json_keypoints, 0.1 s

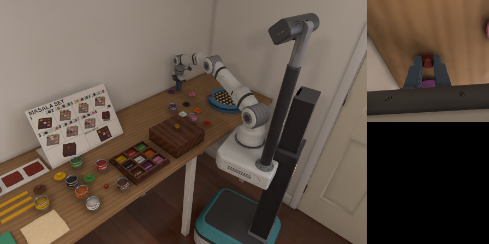R 731 -307 877, 0 0 -100, -92 39 0, 17. Base. Camera -234 1210 1859, 42 -70 -58, -84 -54 5
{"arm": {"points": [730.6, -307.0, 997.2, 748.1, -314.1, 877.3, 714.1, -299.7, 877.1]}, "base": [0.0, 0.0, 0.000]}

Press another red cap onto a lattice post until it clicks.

{"arm": {"points": [729.8, -307.2, 1014.8, 739.6, -311.0, 894.9, 721.1, -303.2, 894.8]}}
